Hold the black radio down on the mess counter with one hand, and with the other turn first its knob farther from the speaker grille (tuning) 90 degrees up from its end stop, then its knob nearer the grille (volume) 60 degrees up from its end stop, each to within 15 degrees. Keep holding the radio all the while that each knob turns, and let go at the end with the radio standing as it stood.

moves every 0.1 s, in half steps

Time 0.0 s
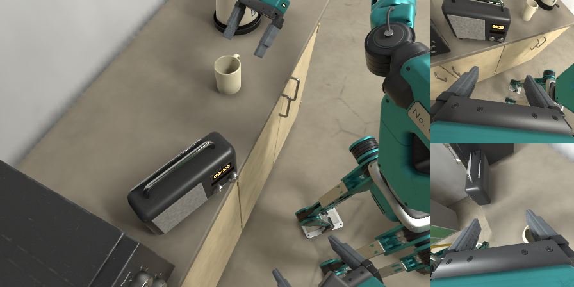C559 R501624392449567446430504572094e595602451 L524630273470568567588492548094e587638204

R500500500500500500460 L500500500500500500460
R495500488503500500460 L497506505503498497460
R487500472504502499460 L493514516509496495460
R476502449510502497460 L486526530515492490460
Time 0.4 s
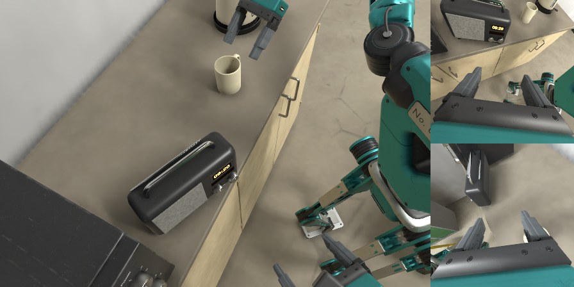C559 R499624388449569449431503572071e592600452 L522632276470566569586488549078e587639204

R469504427515502496465 L480536542520490486460
R465504423515504496500e391484497 L480538545523490487460
R471502436513504497500 L482532538520490489500
R475498448510502500500 L487526531517492489500
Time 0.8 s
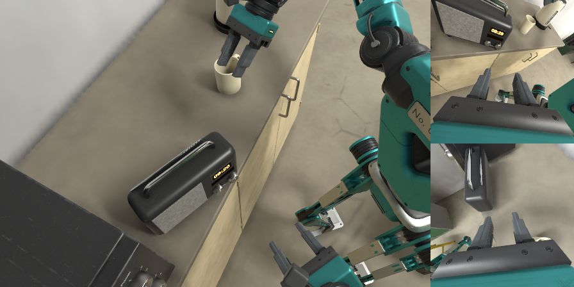C559 R493625374450575457432497574041e571595450 L518639284470558576581473552046e586646207

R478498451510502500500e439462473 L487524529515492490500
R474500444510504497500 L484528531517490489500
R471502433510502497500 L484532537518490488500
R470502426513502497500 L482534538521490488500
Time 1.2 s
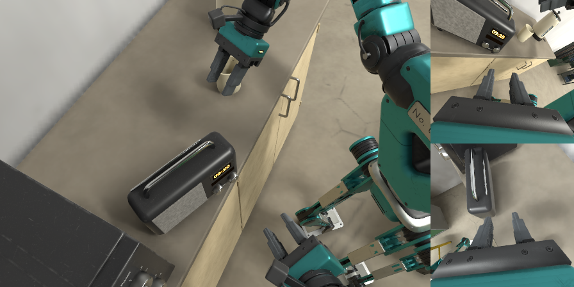C559 R487625360451580466434491575041e559580440 L515646292470550581574458553033e585652210

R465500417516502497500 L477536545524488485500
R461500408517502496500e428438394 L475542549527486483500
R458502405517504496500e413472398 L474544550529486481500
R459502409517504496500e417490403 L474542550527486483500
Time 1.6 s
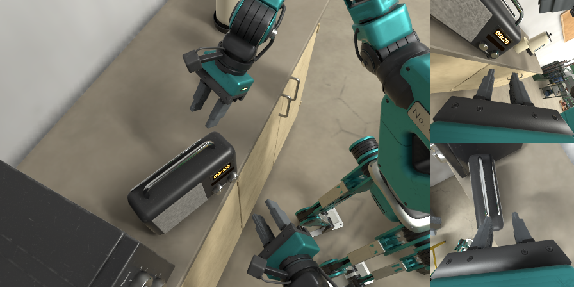C559 R478626340453586479436483575041e544566416 L509655303467536587561438549033e584662216

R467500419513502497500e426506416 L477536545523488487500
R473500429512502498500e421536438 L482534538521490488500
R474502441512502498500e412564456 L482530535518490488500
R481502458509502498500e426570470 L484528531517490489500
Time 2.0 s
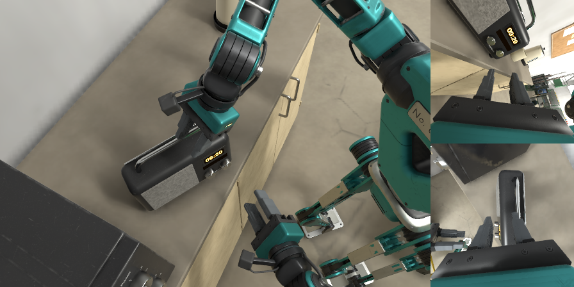C559 R472626325455588489437477574041e526573401 L505662311463526589551426543033e584670223

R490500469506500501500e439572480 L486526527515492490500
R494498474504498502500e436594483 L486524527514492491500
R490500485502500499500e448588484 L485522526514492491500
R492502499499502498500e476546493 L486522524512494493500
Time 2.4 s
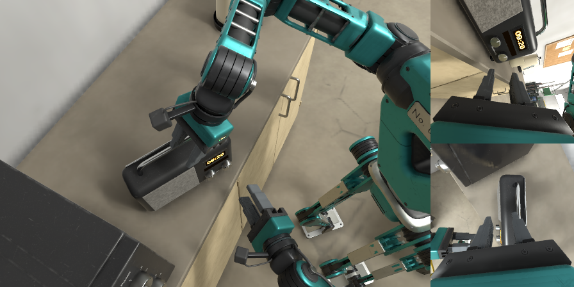C559 R470626321456589491437476574041e513591396 L501668317459519589543418537033e584675229

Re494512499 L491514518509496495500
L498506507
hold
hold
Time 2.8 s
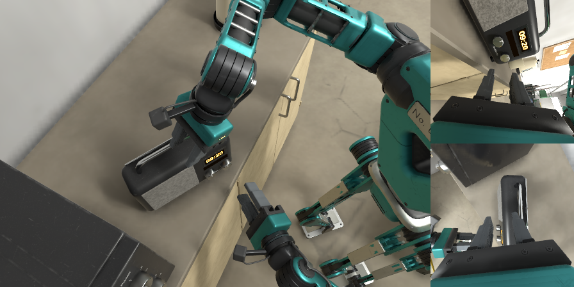C559 R471626322455589491437476574041e512593396 L501669319458517589542416535033e584677232

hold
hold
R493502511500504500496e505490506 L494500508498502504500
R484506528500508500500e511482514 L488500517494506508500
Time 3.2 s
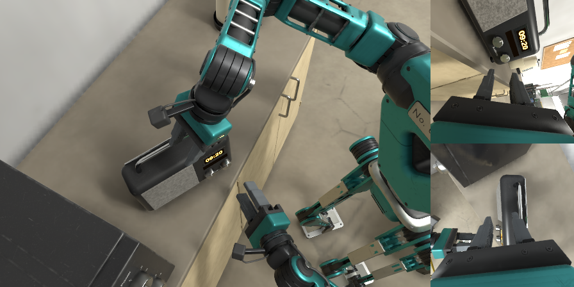C559 R470626323455589492439476575040e513592397 L500669320459517590544418536033e583677232

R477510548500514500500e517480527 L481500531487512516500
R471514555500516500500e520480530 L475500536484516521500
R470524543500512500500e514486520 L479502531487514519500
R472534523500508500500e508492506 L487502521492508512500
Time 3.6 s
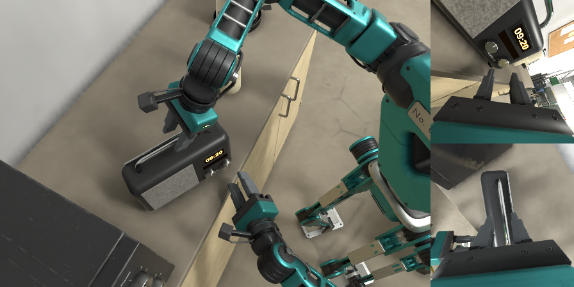C559 R464630332454589496446476580037e516588403 L496669326465521591557427538033e575675237

R477536506e502494496 L495500509497504505500
R480534501 L498500501
R484532500
R486528499
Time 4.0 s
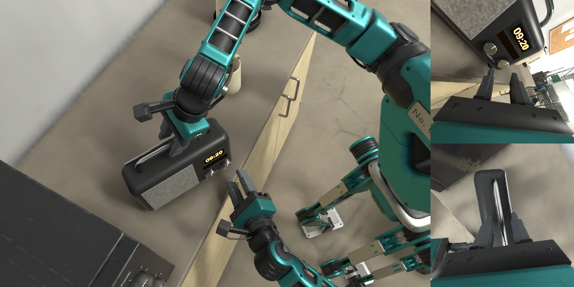C559 R459638333454589496447476581037e516589402 L495669327466522592559429538033e574675239

hold
R499504498 L500500500
hold
R500500500500500500464
hold
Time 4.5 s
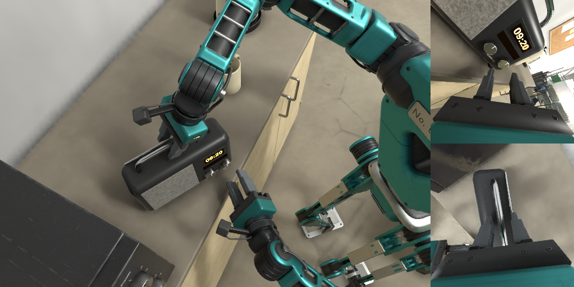C559 R459639333454589496447476581037e515589401 L495669327466522592559429538033e574675239

hold
hold
hold
hold
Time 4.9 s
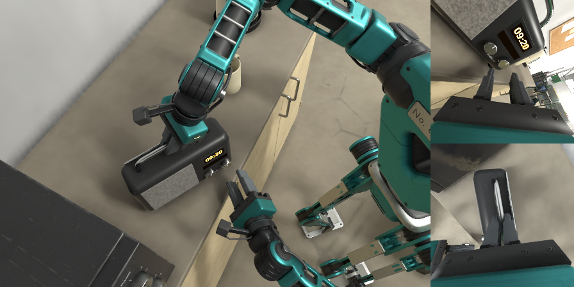C559 R459640333454589497447476581012e515589401 L495669327466521592559429538033e574675239

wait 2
R500502500
R500506500
R500510500
hold
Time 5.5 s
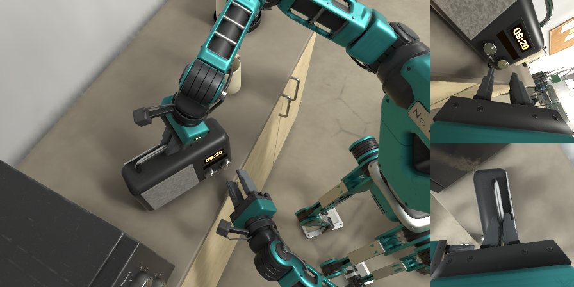C559 R459640333454589497447475581012e515589401 L495669327466521592559429538033e574675239

hold
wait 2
L489500515
L482500528
L478500533
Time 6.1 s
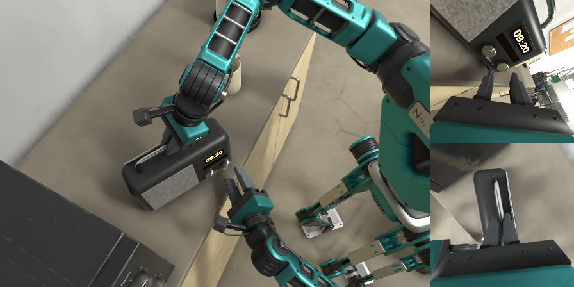C559 R459640333454589497447475581012e515589401 L493669330466521592559429538033e571675241

L480502529
L483500527
L485500523
L492500512
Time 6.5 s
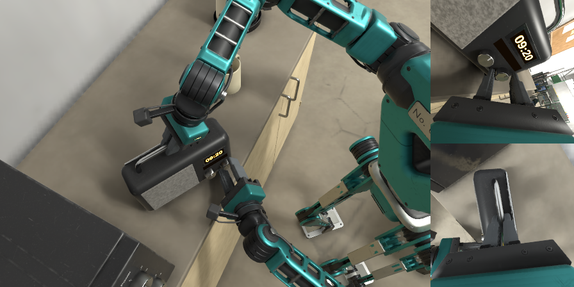C559 R459640333454589497447475581012e515589401 L490669336467521592559429538033e567674246

hold
hold
L498500501500500500466
hold
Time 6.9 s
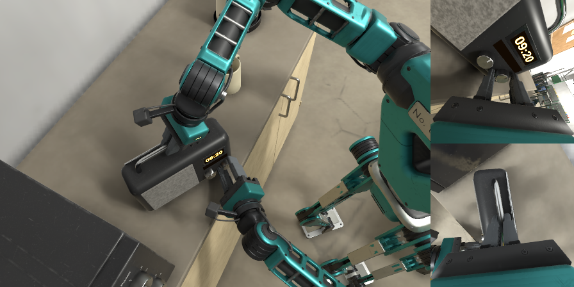C559 R459640333454589497447475581012e515589401 L489669337466521592559429538029e567674246

hold
L500500500
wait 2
L500500500497500503500
L500500500494500508500
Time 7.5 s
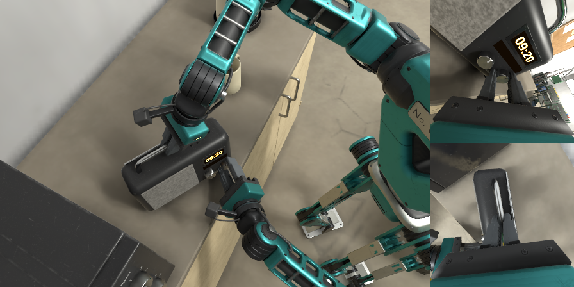C559 R459640333454589497447475581012e515589401 L489669337466522592560430539026e567674246

L500500500488500517500
L499500498483500527500
L499500498480500529500
L499500498480500532500
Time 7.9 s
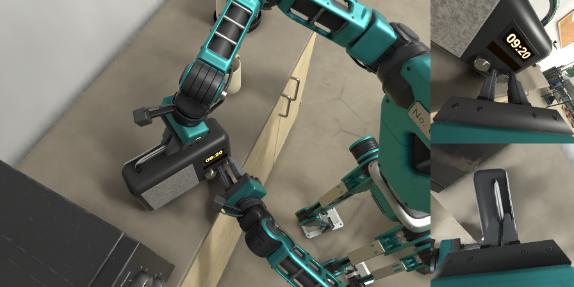C559 R459640333454589497447475581012e515589401 L489669337462526589571446546026e566672245

L499500498480500532500
L499500498480500532500
L499500498480500532500
L499500498480500532500
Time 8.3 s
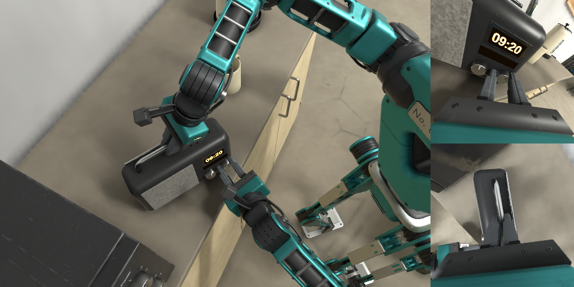C559 R459640333454589497447475581012e515589401 L488669336455530584581473552026e566671242

L499500498481500531500
L499500498481500531500
L499500498480500532500
L499500498480500532500
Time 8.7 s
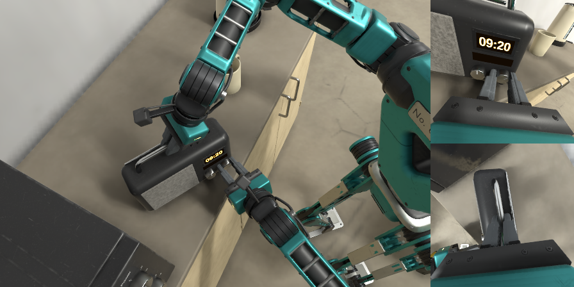C559 R459640333454589497447475581012e515589401 L488669336448531580584501554026e566670241

L499500498480500532500
L499500498481500531500
L499500498481500531500
L499500498480500532500
